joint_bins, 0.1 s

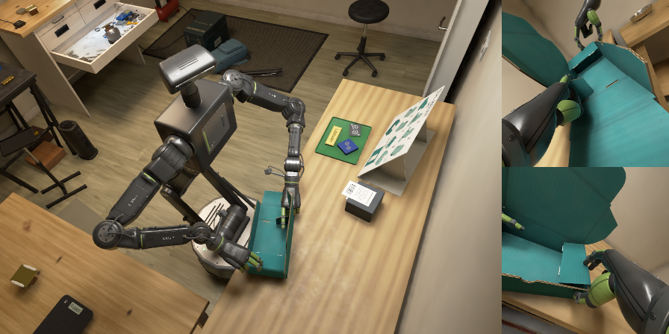R joints -49 80 25 132 22 -39 66, 402 -344 933, 27 7 -96, 96 0 27, 60, tips 16 17 125, 25 93 124, 4 91 125, -10 41 66, -21 39 59. L joints 51 28 -81 99 56 -27 0, 426 -81 854, 12 -35 -93, -33 87 -37, 0, tips 20 -89 78, 20 -148 90, 6 -40 64, -10 -38 58, -22 -38 54. Torso joints 453. Base. Camera 751 -705 2138, -36 49 -79, 87 47 -11

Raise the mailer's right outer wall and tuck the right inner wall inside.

128 126 130 128 129 129 126 158 128 128 128 128 128 128 128 128 128 128 128 128 128 128 128 128 128 129 129 128 128 128 0 128 128 128 131 128 128 128 128 128 128 128 128 128 128 128 128 128 128 128
